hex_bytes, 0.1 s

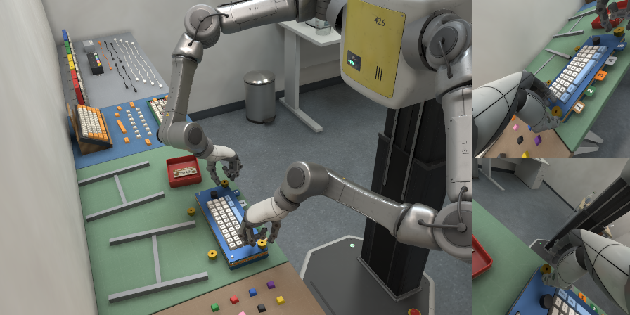R -90 786 1026, 0 100 -1, 86 0 51, 30, tips 15 28 135, 26 74 136, 6 74 135, -11 44 71. L 14 786 758, 1 100 1, 100 -1 0, 30, tips 15 -28 134, 26 -74 136, 7 -74 135, -11 -44 71. Base. Camera 854, -4 57 82, 100 7 0

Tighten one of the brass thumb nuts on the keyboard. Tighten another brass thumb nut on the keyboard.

7FA7FF7FE7FB801562B5E8008008008008008008008008008008008007FA8068057EE80055BB5D800800800800800800800800800800800800800800800
